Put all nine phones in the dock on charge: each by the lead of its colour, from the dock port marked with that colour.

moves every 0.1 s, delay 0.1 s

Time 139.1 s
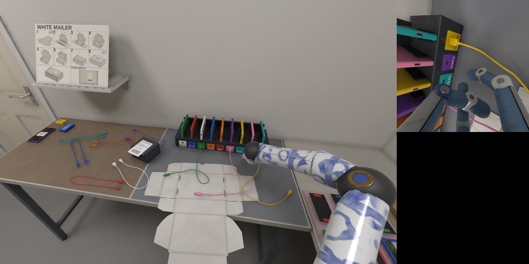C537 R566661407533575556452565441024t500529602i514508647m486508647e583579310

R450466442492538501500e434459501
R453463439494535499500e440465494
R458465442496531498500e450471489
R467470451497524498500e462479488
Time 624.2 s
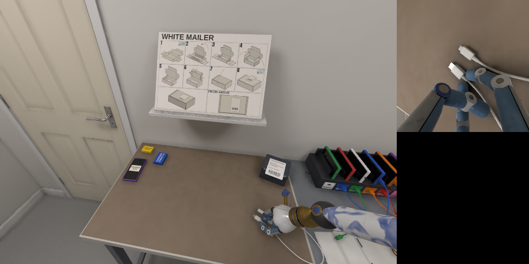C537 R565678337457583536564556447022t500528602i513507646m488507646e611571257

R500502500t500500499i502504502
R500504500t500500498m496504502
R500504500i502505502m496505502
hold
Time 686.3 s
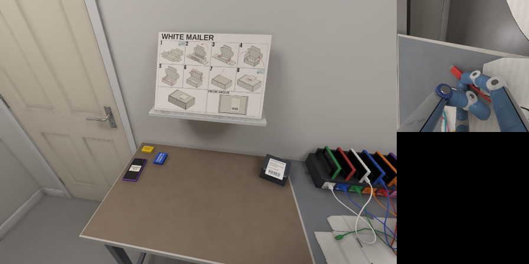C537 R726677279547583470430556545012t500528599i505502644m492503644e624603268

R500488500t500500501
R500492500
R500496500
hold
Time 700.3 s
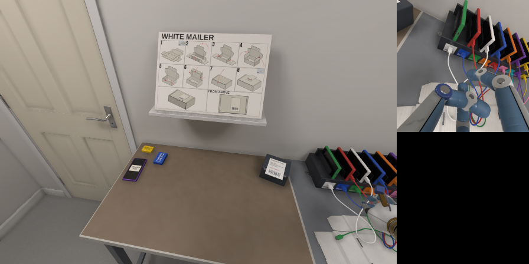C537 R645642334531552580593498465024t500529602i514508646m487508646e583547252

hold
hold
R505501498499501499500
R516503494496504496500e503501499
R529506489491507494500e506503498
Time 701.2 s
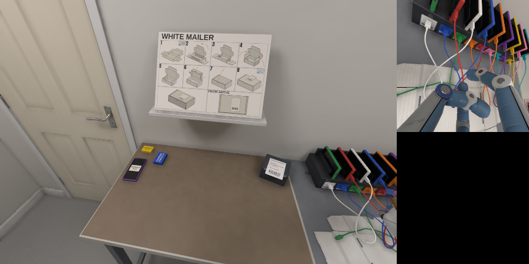C537 R664647323549564559586478454024t500529602i514508646m487508646e589550250

R517522464475505509500e513509496
R499520470477499517500e513509496
R480516483483492523500e513509496
R469508495490486526500e513510495
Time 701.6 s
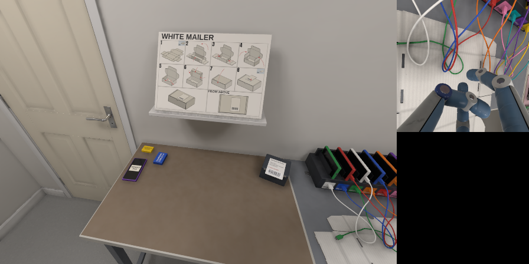C537 R667658308533589531590480462024t500529602i514508646m487508646e595554247

R462499506498481527500e513511494
R461489513505479526500e513511494
R465482516510480522500e511510494
R471479516512482517500e509508495
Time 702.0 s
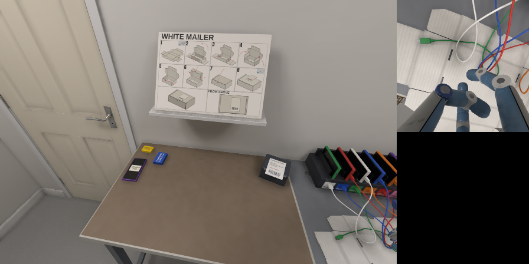C537 R650654312491592537598514490024t500529602i514508646m487508646e599558245

R479481512510486512500e507506496
R489488507506492507500e505505498
R496495503503497504500e503503499
hold
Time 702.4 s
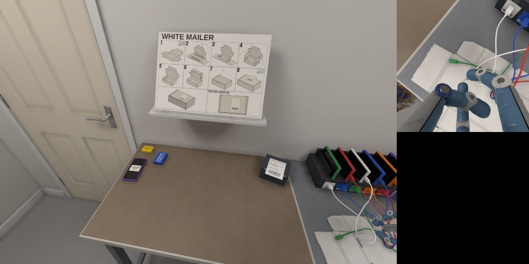C537 R644649316475586544597525505024t500529602i514508646m487508646e601560244

hold
hold
hold
R500501501499498501500
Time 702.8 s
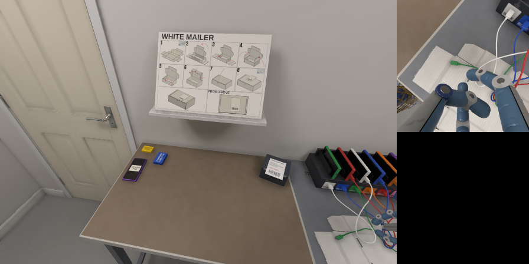C537 R644649316474586544596526505024t500529602i514508646m487508646e601560244

R500506501497494503500
R501514501494489507500
R501522500489484510500
R501529497484481512500e532543532
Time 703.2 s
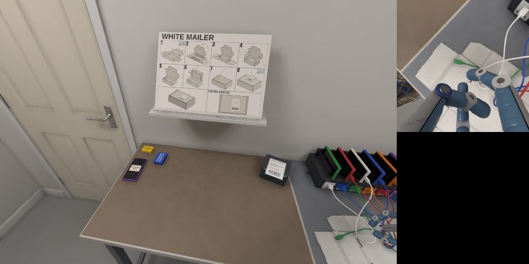C537 R644654316460586531592536517024t500529602i514508646m487508646e609568250

R500532493480481512500e529548537
R500532489478483511500e523549541
R499527489479486509500e516544539
R498519492483490507500e508534531
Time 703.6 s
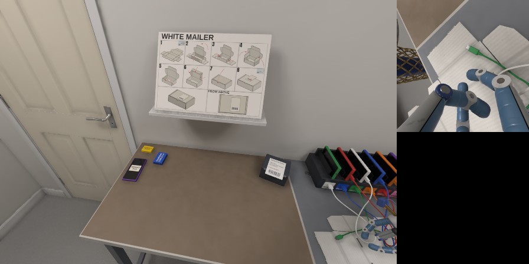C537 R643668310442581491578558524024t500529602i514508646m487508646e619588266

R498510495488494504500e504522520
R499504498e501509509
hold
hold
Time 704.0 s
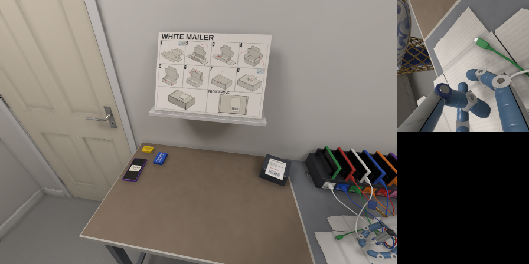C537 R643669309441579483576562522024t500529602i514508646m487508646e620594271

hold
R498501507500499499500
R495502515501498498500
R491504524501497497500
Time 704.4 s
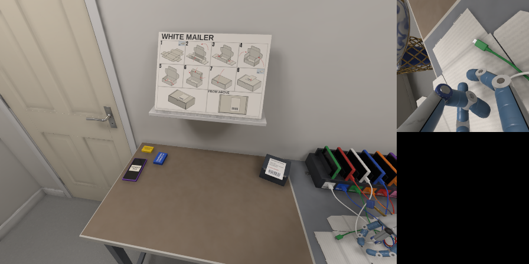C537 R642670312442580482576561523024t500529602i514508646m487508646e620594273

R489505529501497496500
R489507526501498496500
R490508519501499497500
R493508509
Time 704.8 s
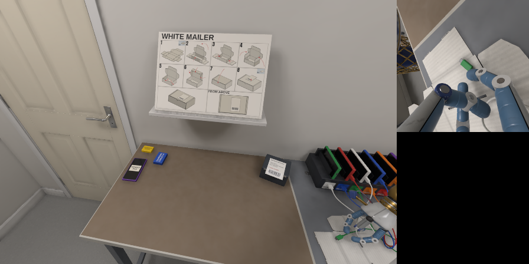C537 R637673323447583481578556527024t500529602i514508646m487508646e617594279

R496508503
R498506500
R499504499
R499504499
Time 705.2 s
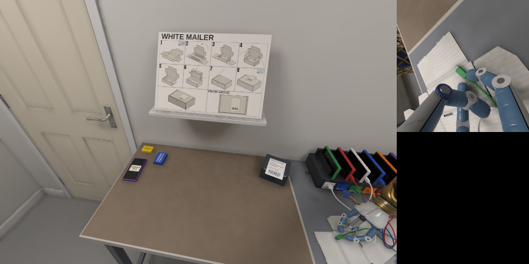C537 R636676323447583482578556527024t500529602i514508646m487508646e617594279

R500504500
R500504500
R500503500
R500502500
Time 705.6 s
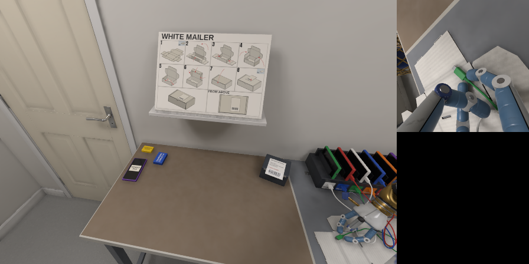C537 R636677323447583482578556527023t500529602i514507646m487507646e618595279

Ri500501501m500501501
hold
Ri499503502m500503502
Ri493499500m506498500
Ri489497495m511496495
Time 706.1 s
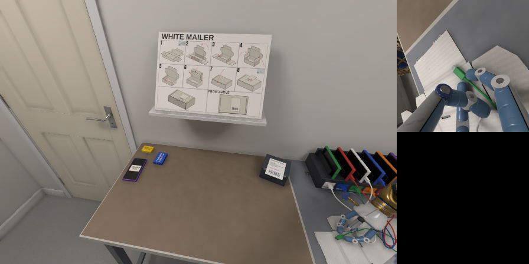C537 R636677323447583482578556527021t500529602i512506647m488506647e618595280

hold
Ri493498495m507497495
Ri494499497m506499497
Rt500499498i494499498
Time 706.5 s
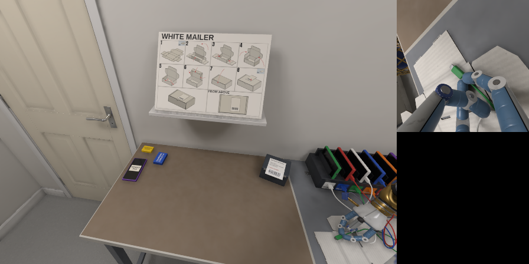C537 R636678323447583482578556527013t500529602i506504644m493503644e618595280

hold
Rt500499498
hold
Ri495500498
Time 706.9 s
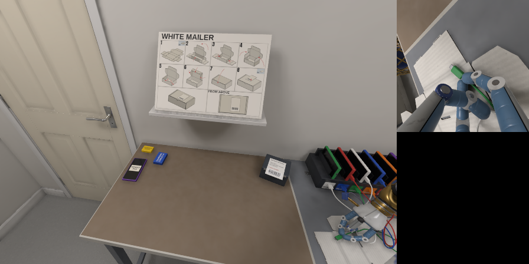C537 R636678323447583482578556527012t500528600i506504644m493504644e618595280

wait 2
R500497500t500501502
R500493500
R500489500t500500499
R499488500
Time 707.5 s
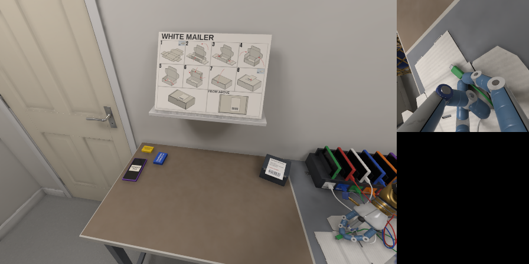C537 R636675323447583482579556527013t500528601i506504644m493504644e617594279

R499489500
R500492500
R500496500
hold
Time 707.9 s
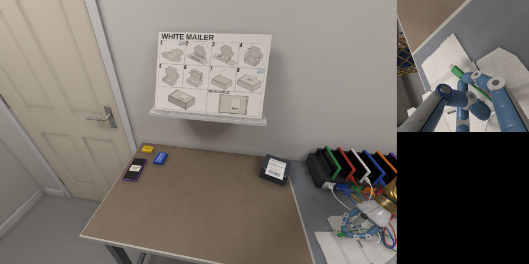C537 R636672323447583482579556527012t500528599i506504644m493504644e617592279

hold
hold
R500496500
R500491500
R500484500
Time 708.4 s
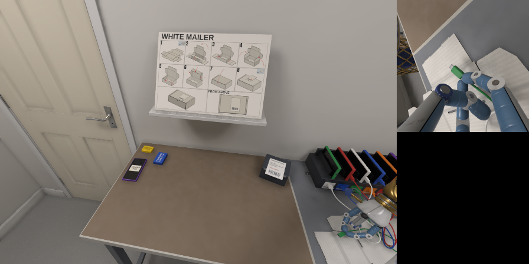C537 R636671323447583482578556527012t500528599i506504644m493504644e616591279

R500478500501500499500e498490494
R500477502504503497500e497483488
R501481503506507495500
R501486505508510493500
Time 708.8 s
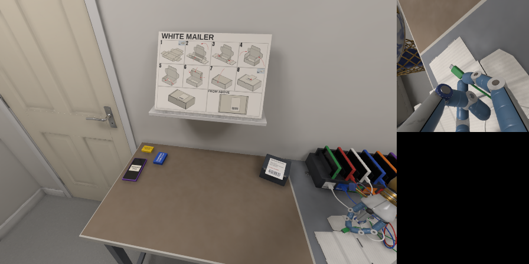C537 R636661324450586488582551525012t500528599i506504644m493504644e615584275

R501490507510512492500
R501492508511512491500
R501493507511512491500
R501495507512513491500
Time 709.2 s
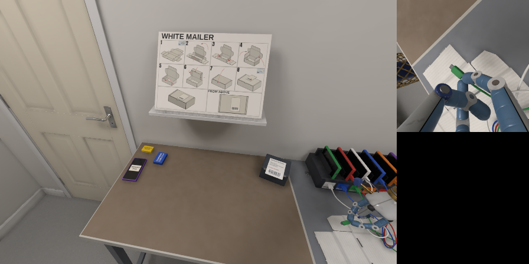C537 R637658328460591507590539518012t500528599i506504644m493504644e610572265

R501496508512513490500
R501496508511513490500
R501497508511513491500
R501497507512513491500
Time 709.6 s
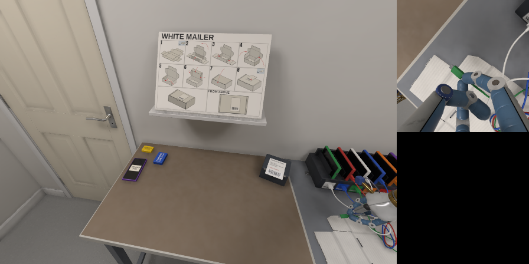C537 R638657332478593531598522503012t500528599i506504644m493504644e604563257

R501497507512512490500
R500497508511512490500
R500497509511513490500
R501498508511513490500
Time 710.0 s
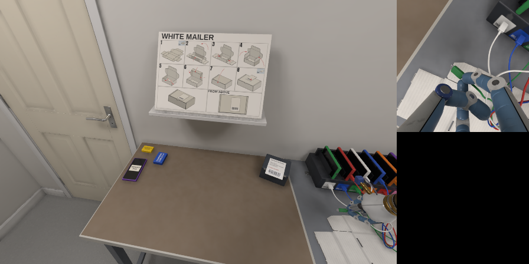C537 R639655336499588548599508488012t500528599i506504644m493504644e597556252

R501498508511512490500
R501498508511512491500
R500497509512513491500
R500498509512513490500
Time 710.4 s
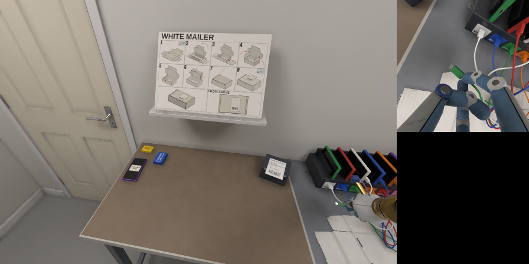C537 R639654340520577560595499470012t500528599i506504644m493504644e594554249

R500498509511513490500
R501498509511513490500
R501498509511512490500e506504509
R501498510511512490500
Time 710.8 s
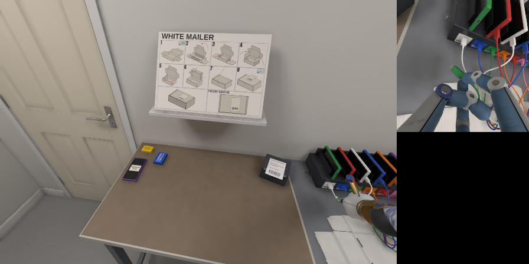C537 R640653344539565565588493454012t500528599i506504644m493504644e595554251

R500498511512513490500
R501499509511513490500
R501499509511513490500
R501498510511513490500
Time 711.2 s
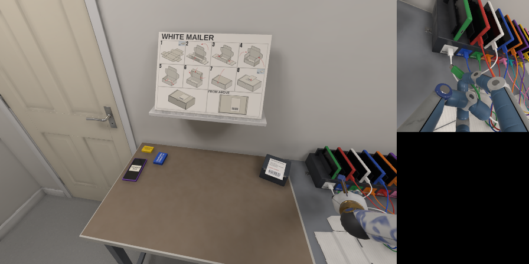C537 R641652348559547565577490437012t500528599i506504644m493504644e600560258

R501499510511513490500
R501499510511513490500
R501499510511513490500
R501500510511513489500
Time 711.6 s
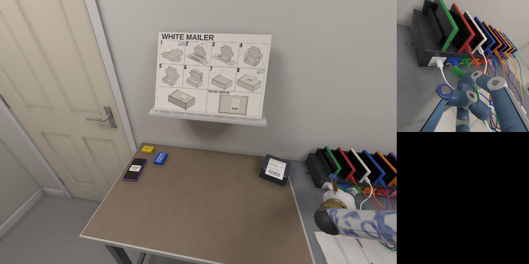C537 R642651352576527559563492422012t500528599i506504644m493504644e607570270

R501501510511513489500
R501503511511513490500
R501504511510512491500
R501505514508508493500e504531525
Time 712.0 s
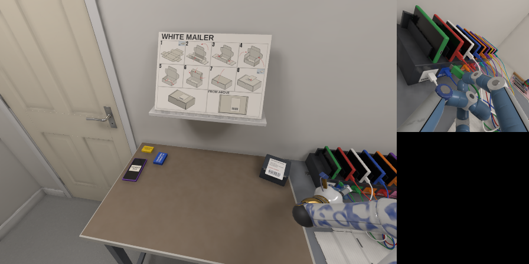C537 R643652356589507546546497411012t500528599i506504644m493504644e610584285

R502505517505505496500
R503504515
R502502512
R501501506
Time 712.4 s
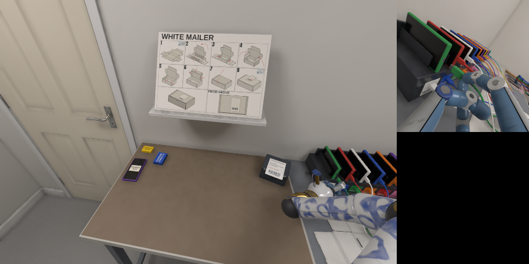C537 R644654363592500540540501408012t500528599i506504644m493504644e610591291

hold
hold
hold
R503500507499502499500
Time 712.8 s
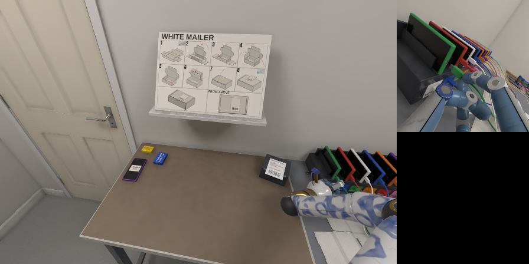C537 R644654363592500540540501408012t500528599i506504644m493504644e610591291

R506500513499504499500
R506502510
R506502504
R506503501
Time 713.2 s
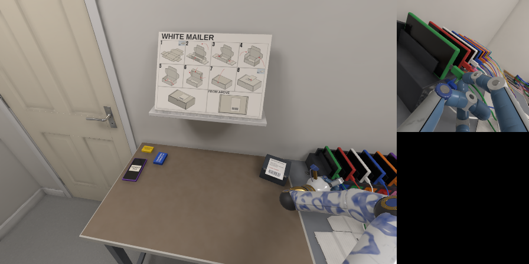C537 R646654367593500537537499407012t500528599i506504644m493504644e609594294

R505503501
R502501501
R500499502
R499499505
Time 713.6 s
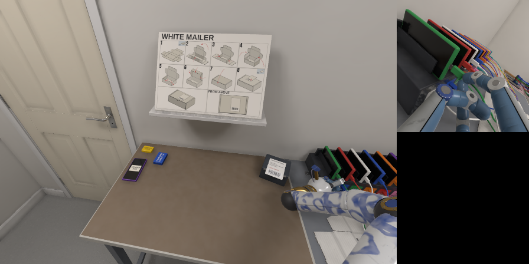C537 R647655367593500537537499407013t500528599i506505645m493504645e609594294

R498500507
R499500506
hold
R500499503
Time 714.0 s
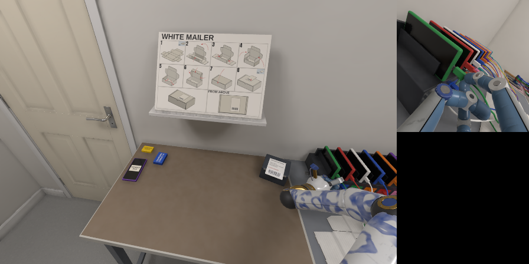C537 R647655369593500537537499407016t500528599i506508645m493507645e609595295

hold
hold
Rt500500502
Rt500500499
R501499502500497499500
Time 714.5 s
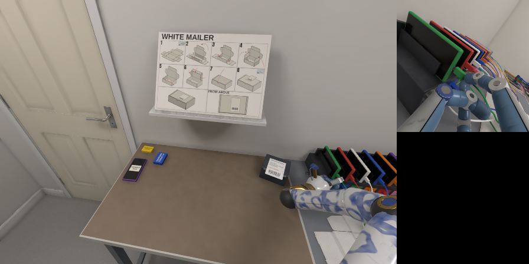C537 R647655369593500537537499407016t500528600i506508645m492508645e609595295

R501499501500490500500
R502499501500484500500
R502499500500481500500t500500501m507494496
R502500500500480500500
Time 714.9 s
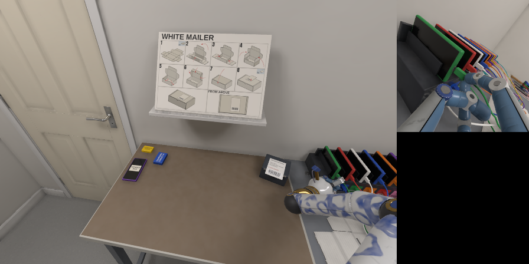C537 R647655369584499553553499416017t500528599i507508646m492508645e611590289

R501500500500480501500
R501500501500482501500
R501500502500489500500
R500500504
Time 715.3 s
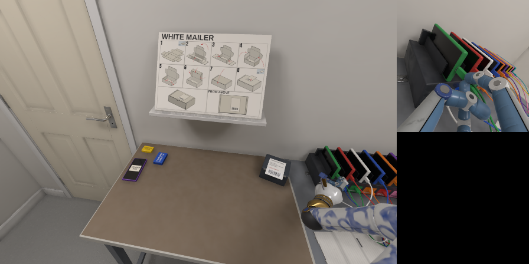C537 R647655369571500570570500429016t500528600i507507645m492508645e613587281

R500500505t500500499
hold
hold
R498500505
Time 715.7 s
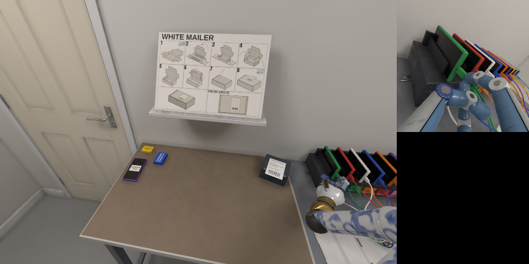C537 R647655369570500571571499430017t500528599i507508646m492508645e613587281

R497500506t500500501
R498500509
R500500511
R501499512
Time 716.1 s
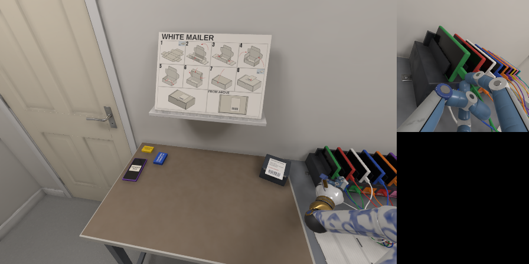C537 R647655370570500571571499430018t500528599i507509646m492509646e613587282

R501499512t500500502m506495497
R501500511i494495497
R500500510t500500499
R500499508
